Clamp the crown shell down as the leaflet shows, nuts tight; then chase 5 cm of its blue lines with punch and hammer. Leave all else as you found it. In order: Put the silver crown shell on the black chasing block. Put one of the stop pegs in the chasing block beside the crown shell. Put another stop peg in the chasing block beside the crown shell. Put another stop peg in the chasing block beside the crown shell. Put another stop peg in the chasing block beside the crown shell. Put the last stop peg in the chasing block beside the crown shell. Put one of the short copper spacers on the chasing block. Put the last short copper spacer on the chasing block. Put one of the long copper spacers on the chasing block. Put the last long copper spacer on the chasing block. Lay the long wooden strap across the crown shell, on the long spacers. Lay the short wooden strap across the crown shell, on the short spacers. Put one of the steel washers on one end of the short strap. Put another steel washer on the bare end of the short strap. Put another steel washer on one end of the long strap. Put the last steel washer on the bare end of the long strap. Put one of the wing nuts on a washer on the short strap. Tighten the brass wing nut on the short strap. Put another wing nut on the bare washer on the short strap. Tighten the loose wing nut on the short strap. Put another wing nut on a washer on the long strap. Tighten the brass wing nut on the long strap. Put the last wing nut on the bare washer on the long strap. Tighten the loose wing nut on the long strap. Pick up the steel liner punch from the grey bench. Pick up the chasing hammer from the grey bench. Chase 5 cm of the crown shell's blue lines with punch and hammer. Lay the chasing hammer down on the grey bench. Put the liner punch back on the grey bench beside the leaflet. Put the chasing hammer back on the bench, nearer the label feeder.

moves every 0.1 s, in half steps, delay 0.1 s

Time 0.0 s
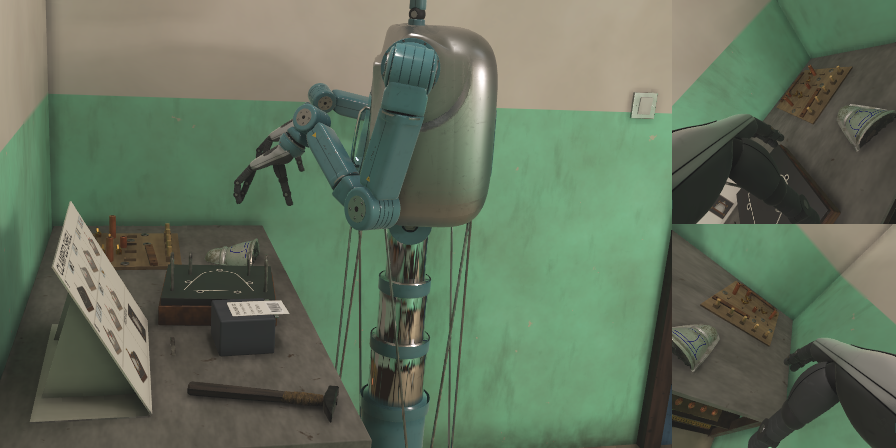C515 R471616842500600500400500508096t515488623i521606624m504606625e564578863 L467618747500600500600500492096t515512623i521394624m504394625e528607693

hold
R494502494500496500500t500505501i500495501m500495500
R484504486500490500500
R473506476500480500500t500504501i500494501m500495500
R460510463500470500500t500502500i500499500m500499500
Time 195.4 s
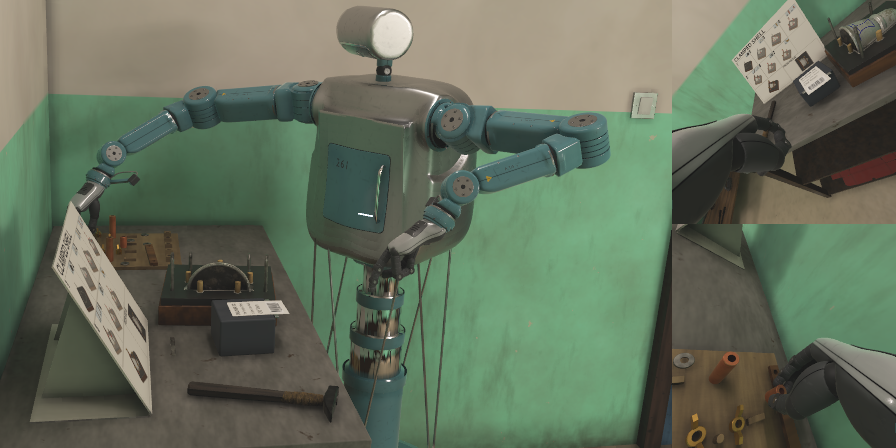C515 R352654776500600500443500418010t515534624i521558625m504559625e418577833 L543635650500600500587500549000t533422595i529390621m505460564e631561677

R556438456t502510497
R570456444501502498500t502511497i500493498m500496499
R577470438t502512496i500492497
R579478437t502513496
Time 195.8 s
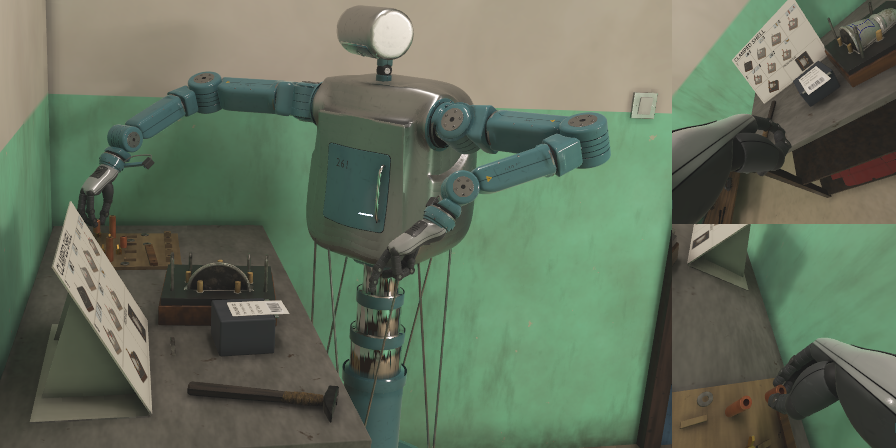C515 R364642767500600500443500418010t515534624i521559625m504559625e419568839 L543635650500600500587500549000t533422595i529390621m505460564e631561677

R579480437e496484492
R579480437e496484488
R579480437e494488481
R579480437e492490474
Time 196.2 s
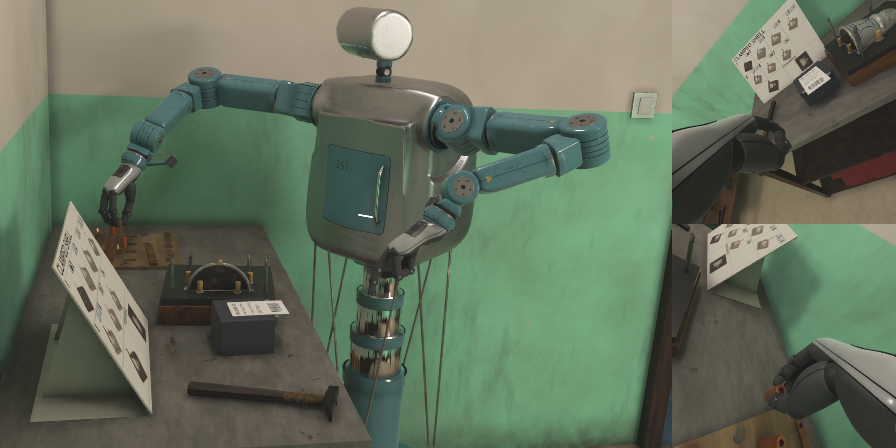C515 R381638753500600500443500418009t515534624i522558625m504559625e418565838 L543635650500600500587500549000t533422595i529390621m505460564e631562677

R580482435e490490467
R580480435e489490458
R579480437e489490452
R579482437498502499500e489488445
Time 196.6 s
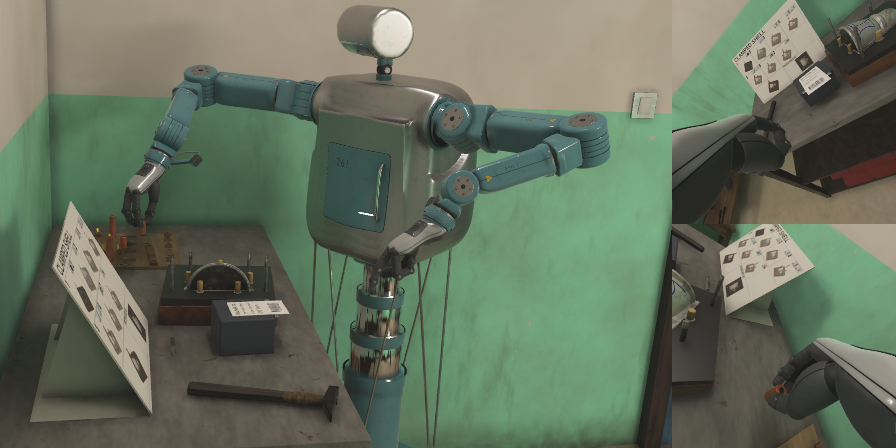C515 R398634740500600500442500418009t515534624i522558625m504559625e417563830 L543635650500600500587500549000t533422595i529390621m505460564e631561677

R579480437
R579480437
R579480437
R579486438e502490416
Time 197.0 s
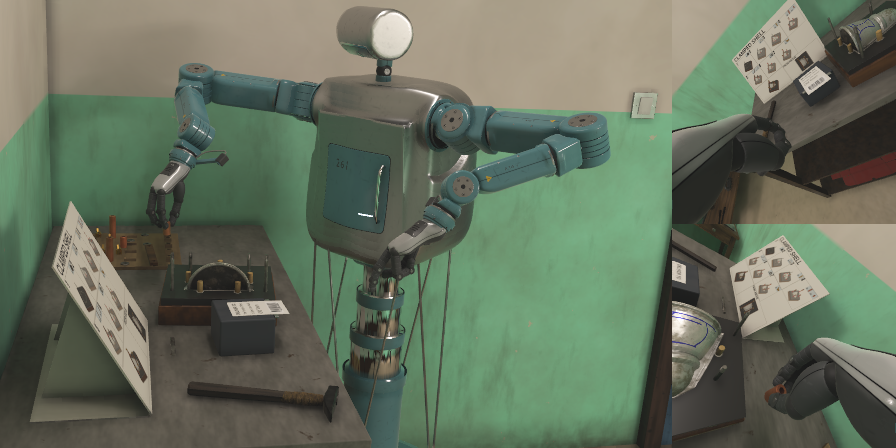C515 R415630726500600500442500419009t515534624i522558625m504559625e415560818 L543635650500600500587500549000t533422595i529390621m505460564e631562677

R574496441e506492415
R556510456
R529526476500500500500t503512496i499491497m501495498
R511528493
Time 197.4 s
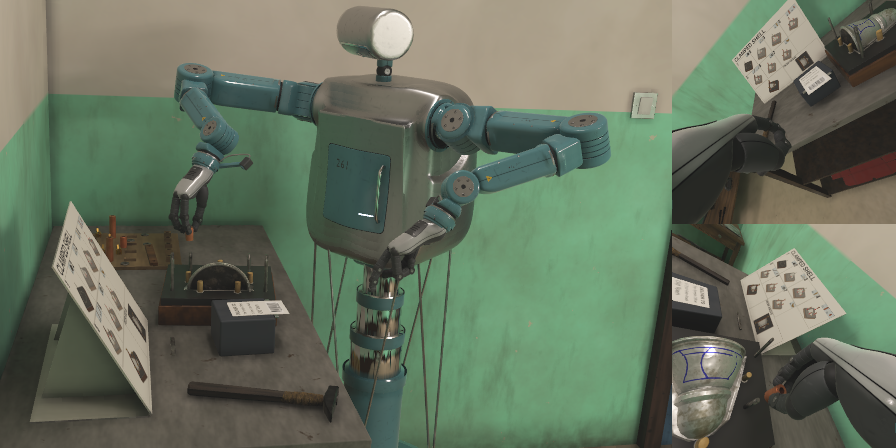C515 R429630716500600500442500419009t515534624i522558625m504559625e415559802 L543635650500600500587500549000t533422595i529390621m505460564e631561677

R503516499t502508498i499494498m500497499
hold
hold
hold
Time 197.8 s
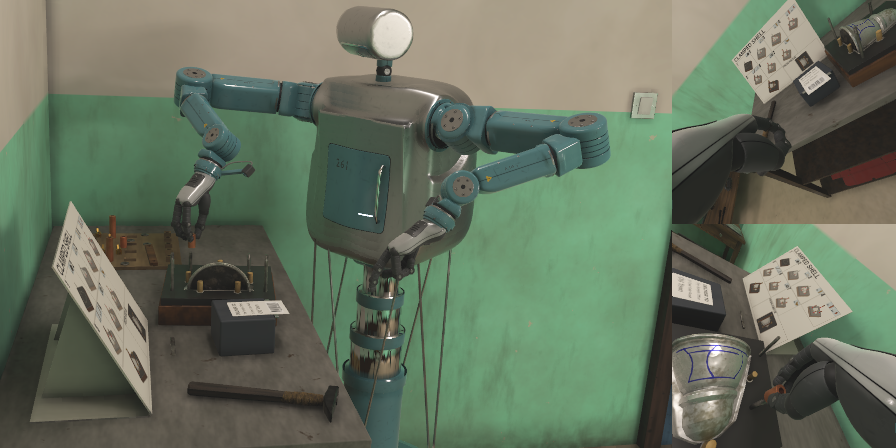C515 R430633715500600500442500419010t516534624i521559625m504558625e416562799 L543635650500600500587500549000t533422595i529390621m505460564e631562677

hold
R497504501
R497508501
R497512503
R497512503
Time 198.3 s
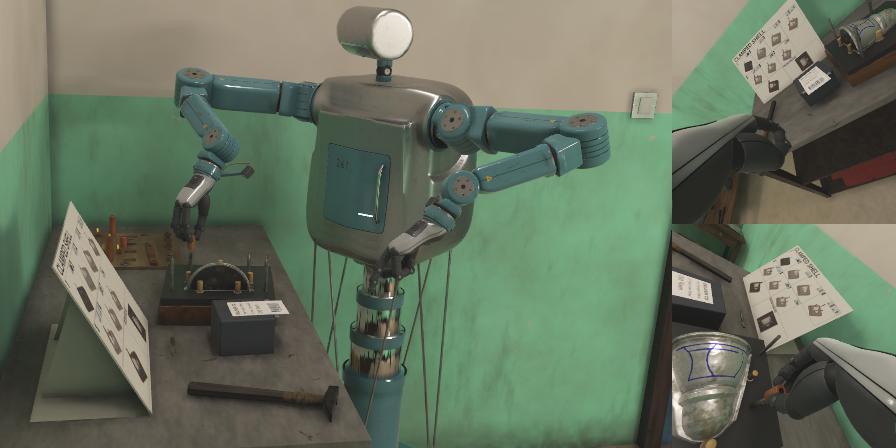C515 R429634715500600500442500419010t516534624i521559625m504558625e416562799 L543635650500600500587500549000t533422595i529390621m505460564e631562677

R497510503
R497506501
R498504499
R498504499
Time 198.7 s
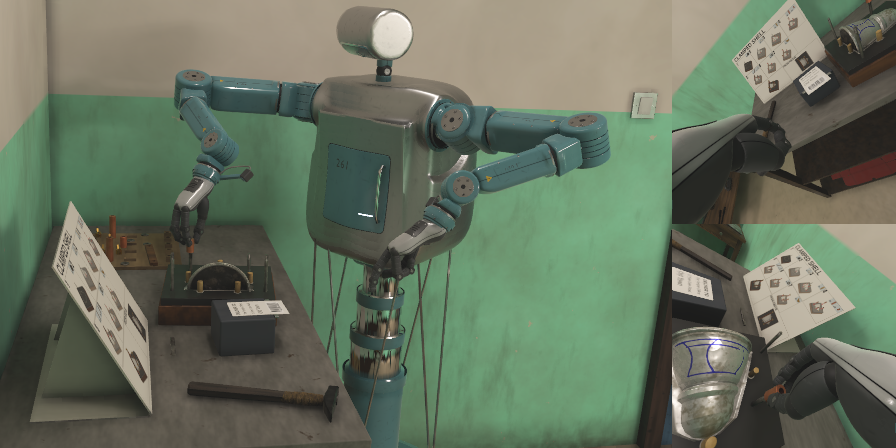C515 R429636716500600500442500419010t516534624i521559625m504558625e415563800 L543635650500600500587500549000t533422595i529390621m505460564e631562677

R500504500
R500504500
R500504500
R500508500t500509498
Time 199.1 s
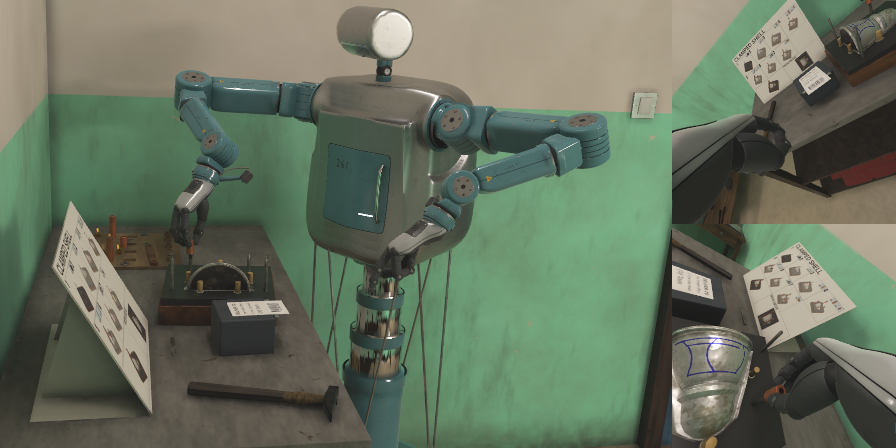C515 R429637716500600500442500419010t516534624i521559625m504558625e415564800 L543635650500600500587500549000t533422595i529390621m505460564e631562677

R500508500
R500506500
hold
hold
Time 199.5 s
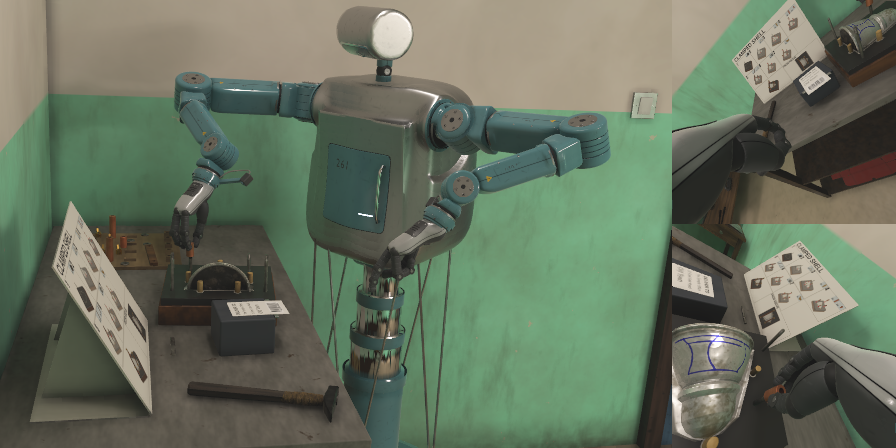C515 R429638716500600500442500419010t515534625i521559625m504558625e415565799 L543635650500600500587500549000t533422595i529390621m505460564e631562677

R500500500
R500508500
R500518500
R500526500e501506490
R500530500e501508490
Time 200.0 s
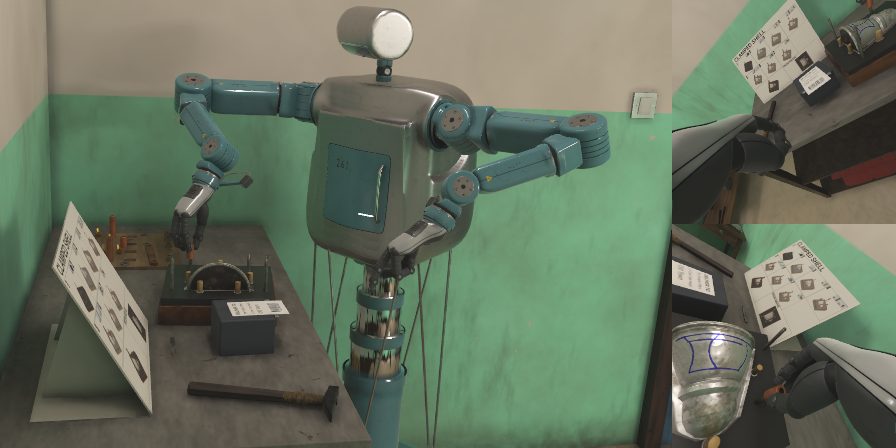C515 R429640716500600500442500419010t515534625i521559625m504558625e415566799 L543635650500600500587500549000t533422595i529390621m505460564e631562677

R500530500e503516492
R498530499
R498528499500502500500
R499524502
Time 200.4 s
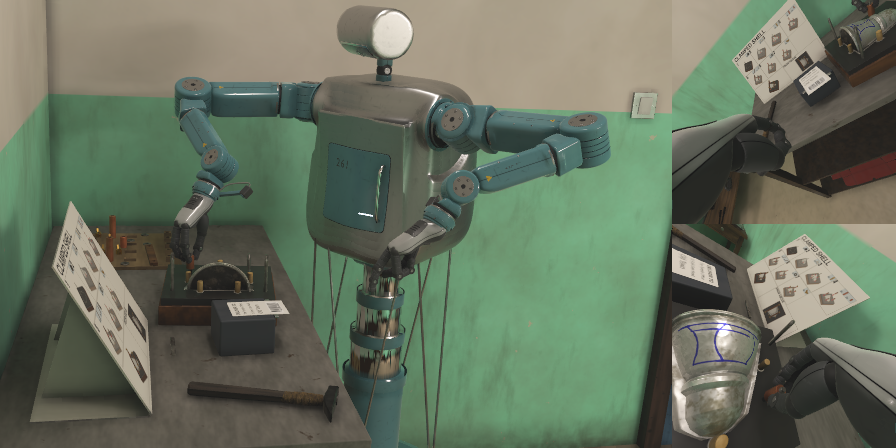C515 R429646716500600500442500419010t516534625i521559625m504558625e416569797 L543635650500600500587500549000t533422595i529390621m505460564e631561677

R499514502
hold
Rt500510497i499493498
Rt501512496i499492497m501497498
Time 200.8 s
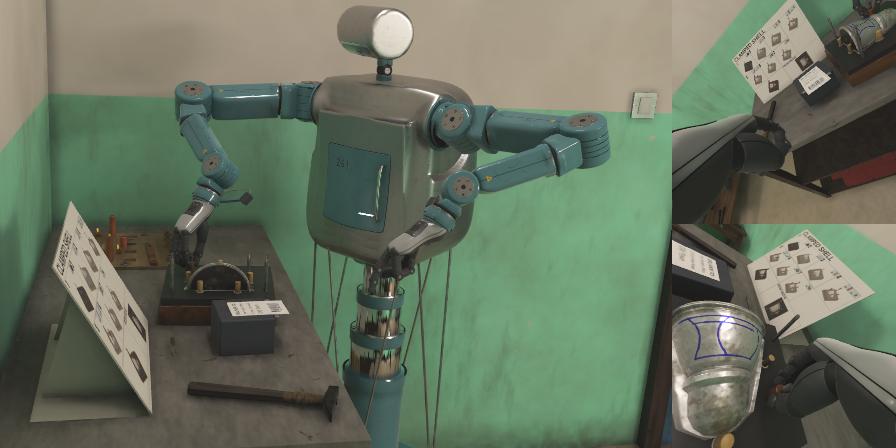C515 R429649716500600500441500419009t516534624i521558625m504558625e416571797 L543635650500600500587500549000t533422595i529390621m505460564e631561677

Rt501513496i499491497m501496498
R500500500
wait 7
Rt500509497i499494498m500497499
Rt500503499i500498499m500499499
Rt500499500i500501500m500501500
Rt500499500i500501500m500501500
Rt500498500i500502500m500502500
Rt500498500i500502500m500503500
Rt500494500i500506500m500507500
Ri500507500m500507500
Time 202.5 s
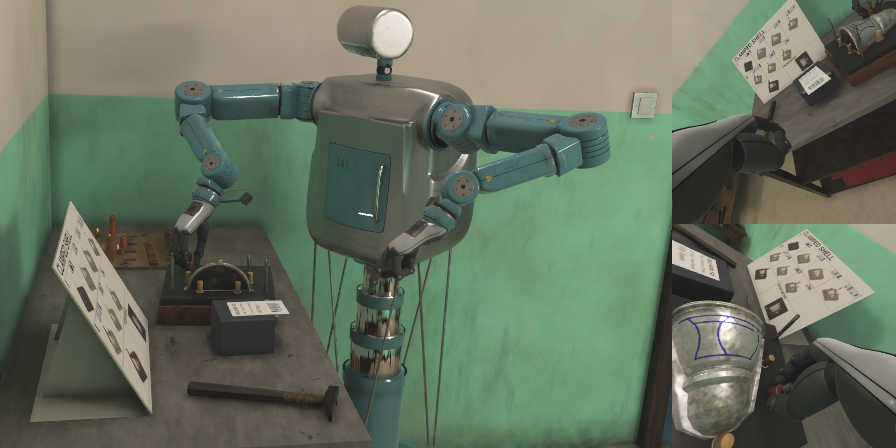C515 R429649716500600500441500419016t515531625i521562625m504562625e416571797 L543635650500600500587500549000t533422595i529390621m505460564e631561677

Ri500505500
hold
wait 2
R500496500
R500480500t500497500i500503500m500503500
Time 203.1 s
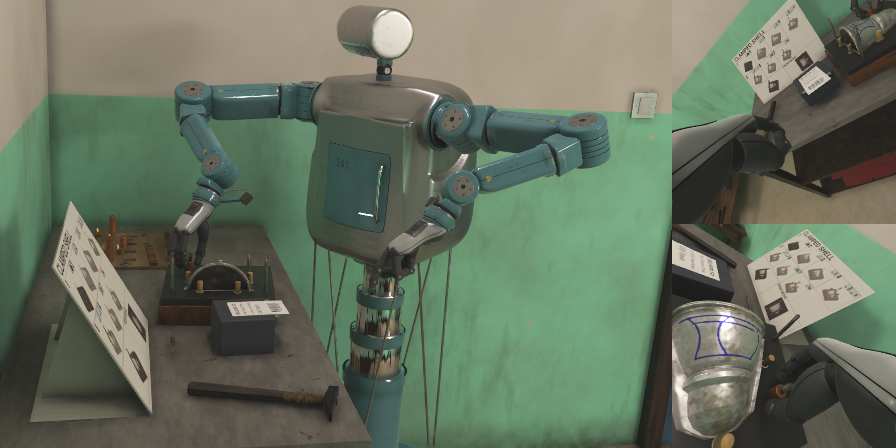C515 R429649716500600500441500419027t515526625i521568625m504568625e416571797 L543635650500600500587500549000t533422595i529390621m505460564e631561677

R498460499
R489434502i500502500
R478422509500498500500
R447444519500494500500e496464543
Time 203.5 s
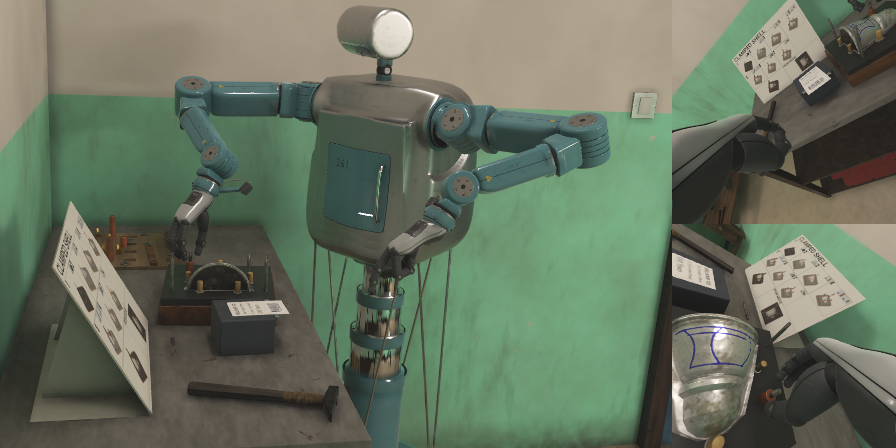C515 R428641716500600500441500419032t515524625i521570625m504571625e415566799 L543635650500600500587500549000t533422595i529390621m505460564e631561677

R415480530500492500500e496478554
R399502535500492500500
R396508536500492500500
R396512536500492500500
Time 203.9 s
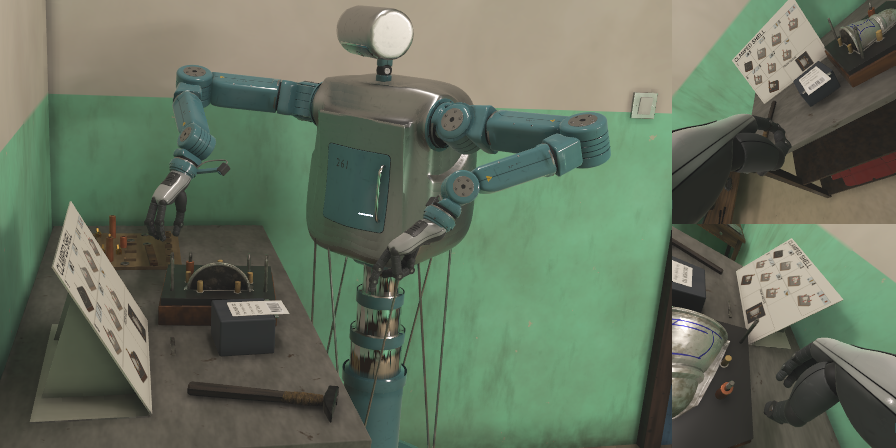C515 R413634721500600500445500416032t515523625i521570625m504571625e415561810 L543635650500600500587500549000t533422595i529390621m505460564e631561677

R396512536500492500500
R396512536500492500500
R396512536500492500500e500504506
R396512536501492503500
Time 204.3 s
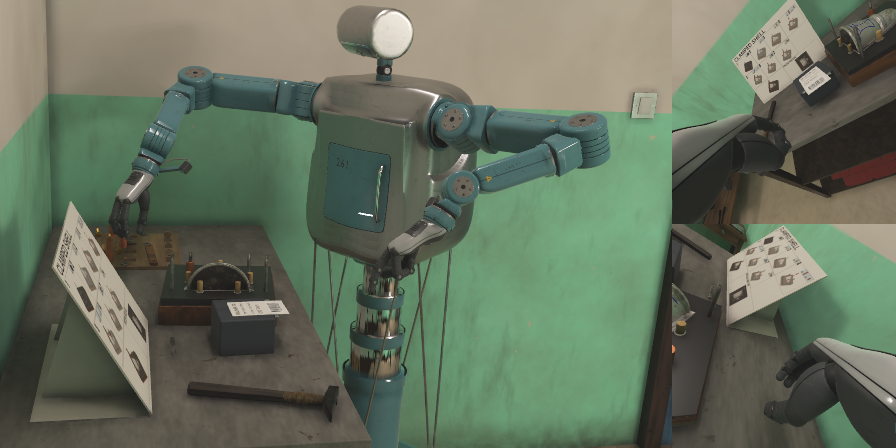C515 R391637729501600500450500413032t515523625i521570625m504571625e414563817 L543635650500600500587500549000t533422595i529390621m505460564e631561677

R399512535501492503500
R401514540500492500500
R401514546500490500500
R410516558499488502500
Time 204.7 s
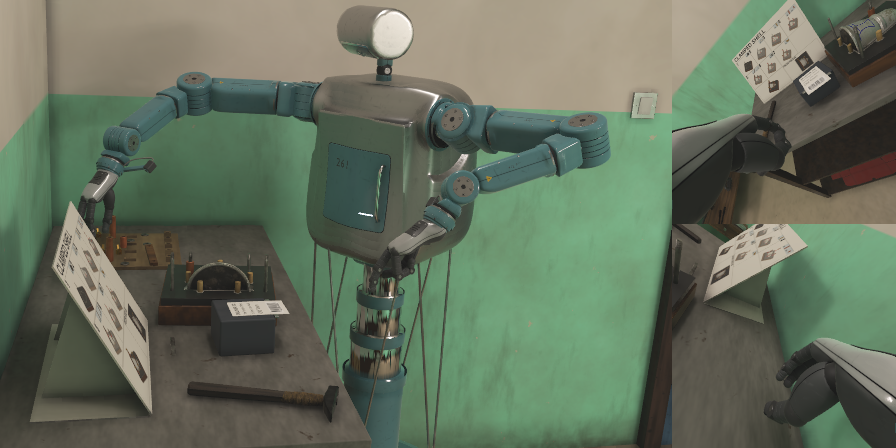C515 R371639735500600500455500411032t515523625i521570625m504571625e414568816 L543635650500600500587500549000t533422595i529390621m505460564e631561677

R424518571499488502500
R448520588501486503500
R474522599501484503500
R500522604499486502500
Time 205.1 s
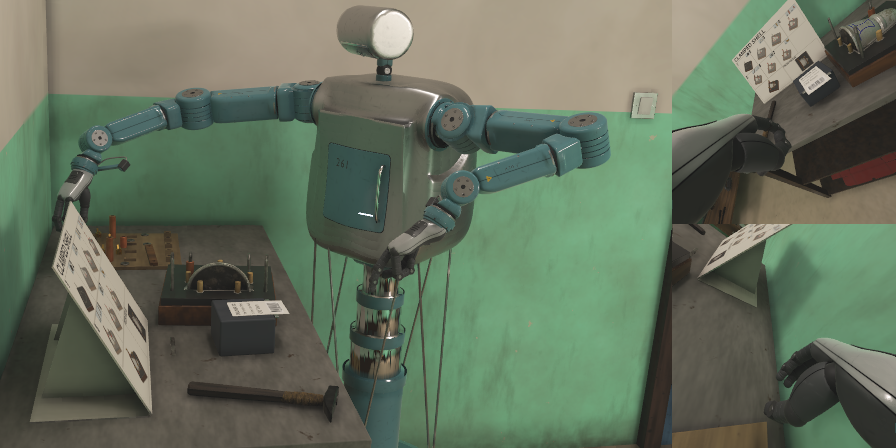C515 R354643748501600500462500407032t515523625i521570625m504571625e415577815 L543635650500600500587500549000t533422595i529390621m505460564e631561677

R521520605500486500500e512496587
R539520600500488500500e518488595
R547518595500488500500
R552518594501488498500
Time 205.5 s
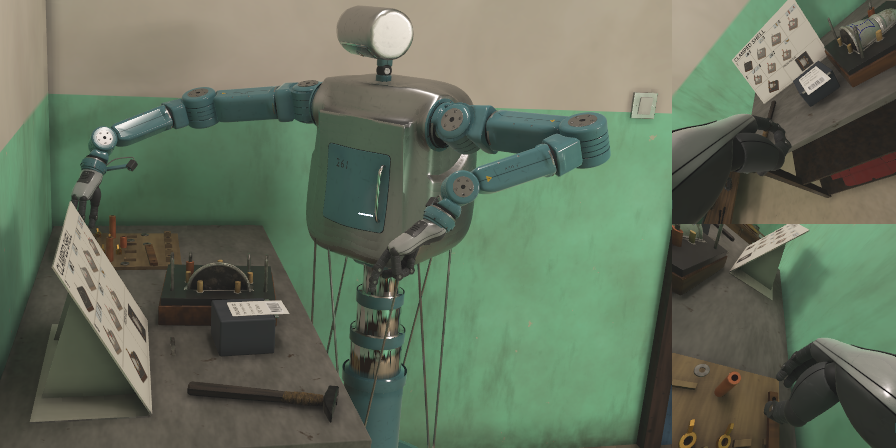C515 R356648773499600500473500404032t515523625i521570625m504571625e417577832 L543635650500600500587500549000t533422595i529390621m505460564e631561677

R552518594501488498500
R549520591501488498500
R544524581500490500500
R530532553500494500500
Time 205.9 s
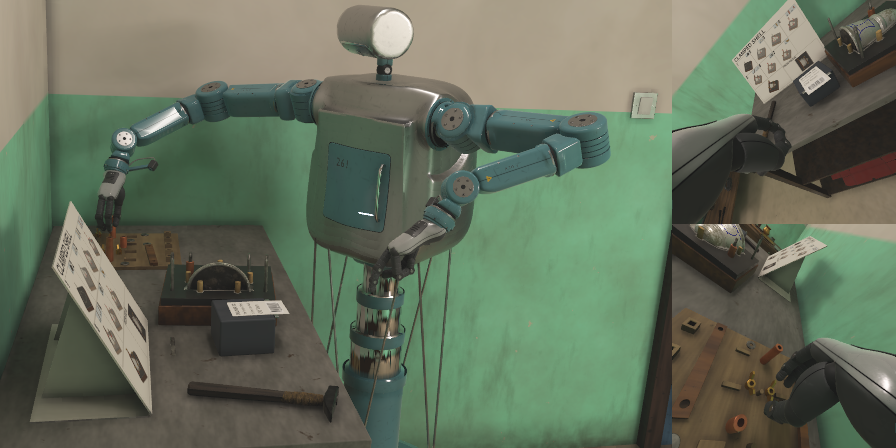C515 R366651790499600500481500402032t515523625i521570625m504571625e424574850 L543635650500600500587500549000t533422595i529390621m505460564e631561677

R516534527501496498500
R505524510
hold
hold
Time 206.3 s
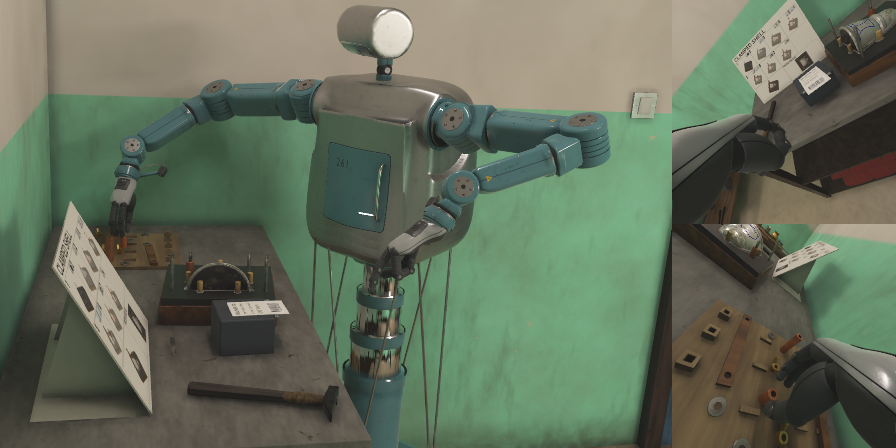C515 R371658800500600500485500401032t515523625i521570625m504571625e426575853 L543635650500600500587500549000t533422595i529390621m505460564e631561677

hold
R501512498t500506500i500495500m500496500
R501522496
R499524496t500506500i500495500m500496500
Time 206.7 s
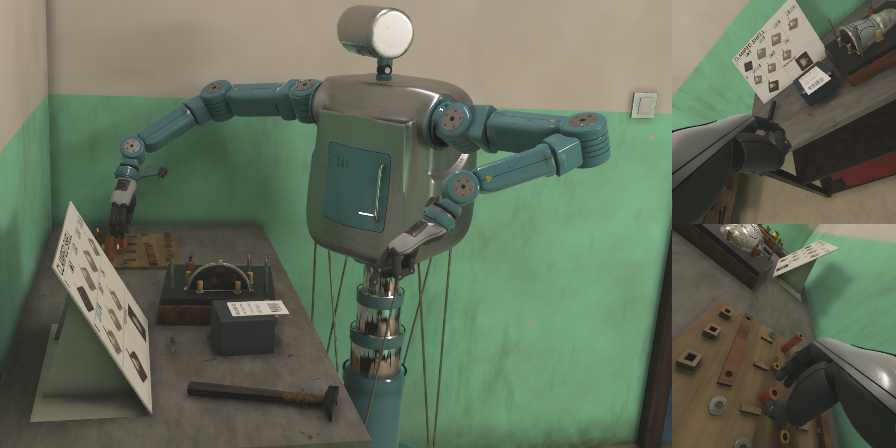C515 R371659800500600500485500401030t515524625i521569626m504570625e426575853 L543635650500600500587500549000t533422595i529390621m505460564e631561677

R499518497500502500500t500505500i500494500m500496500
R501512498t500504500i500495500m500496500
Rt500505500i500494500m500496500
Rt500505500i500494500m500496500
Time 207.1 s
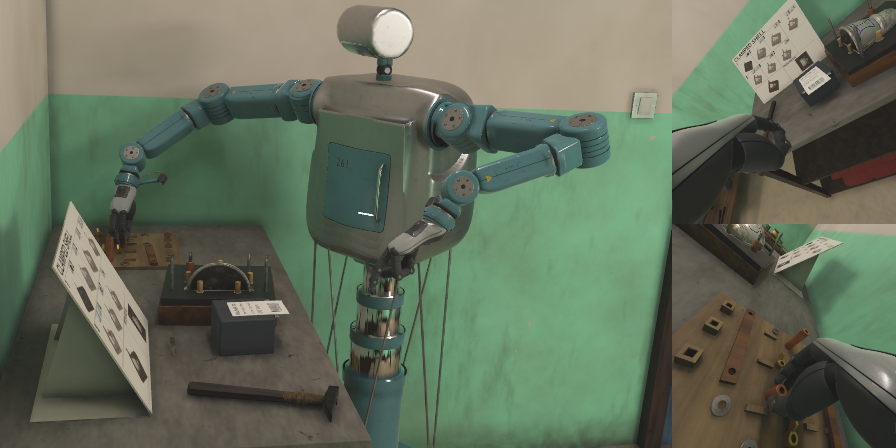C515 R371663800500600500484500401017t515531625i521562626m504564625e425577851 L543635650500600500587500549000t533422595i529390621m505460564e631561677

Rt500500499i500498500m500496501
Rt500499499i500500499m500496500
R500502500m500495500
Ri500498500m500499500
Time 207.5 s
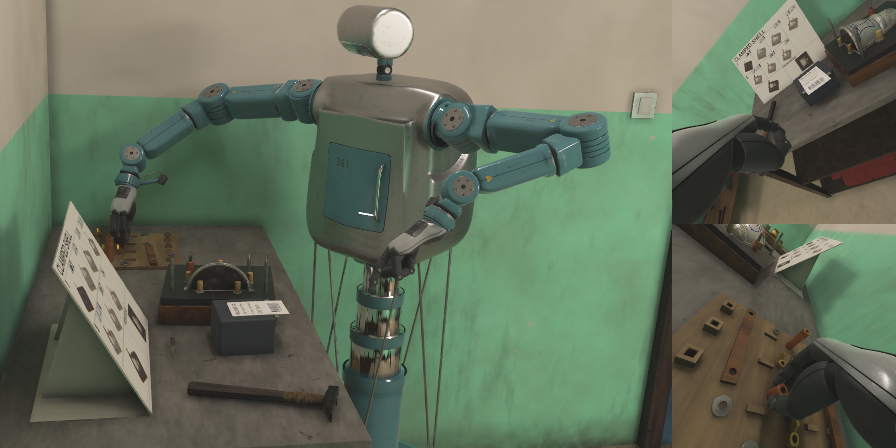C515 R371663800500600500484500401013t515532624i521560626m504560626e425577851 L543635650500600500587500549000t533422595i529390621m505460564e631561677

Rt500506499i499495499m500499499
Rt501512497i499492498m500498498
Rt501512496i499492497m500497498
Rt501509498i500494498
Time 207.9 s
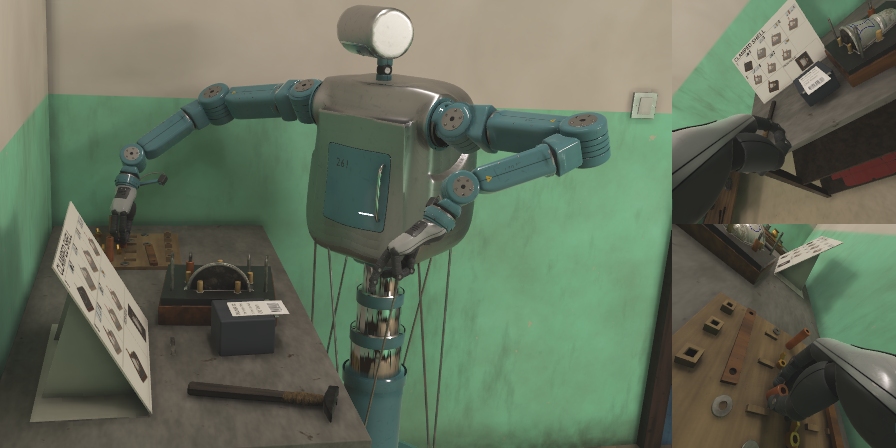C515 R371663800500600500484500401011t515532624i521558626m504558625e425577851 L543635650500600500587500549000t533422595i529390621m505460564e631561677

R498490499
R499470497t500508498
R498446489m500498499
R493428470
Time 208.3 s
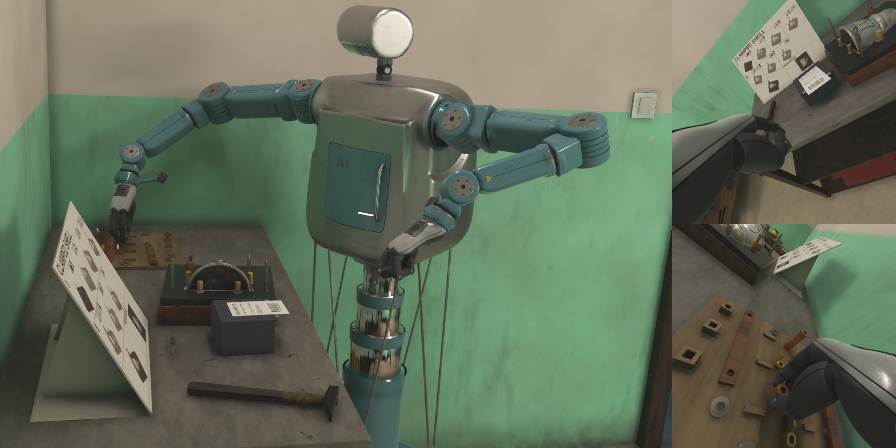C515 R371660800500600500484500401010t515533624i521558625m504558625e426576852 L543635650500600500587500549000t533422595i529390621m505460564e631561677

R486430444
R479446421
R476464405e470502445
R474474398e467502431
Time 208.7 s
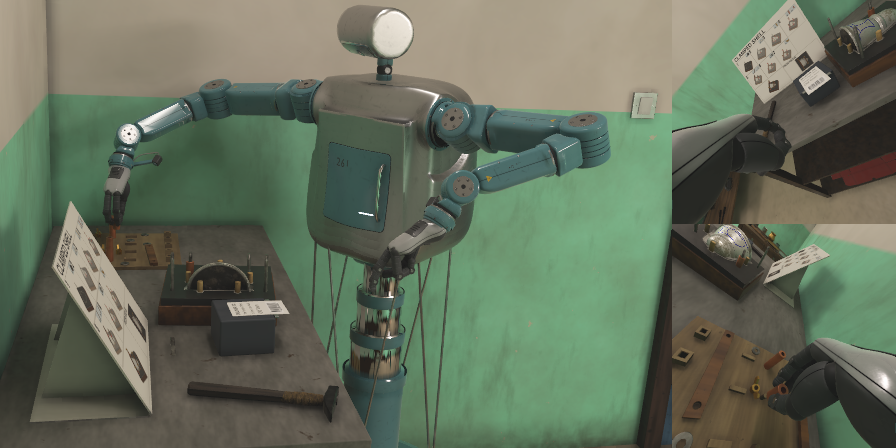C515 R369648791500600500484500401010t515533624i521558625m504559625e424574850 L543635650500600500587500549000t533422595i529390621m505460564e631561677

R477478397e469502426
R483480397
R496478397500502500500
R514478399
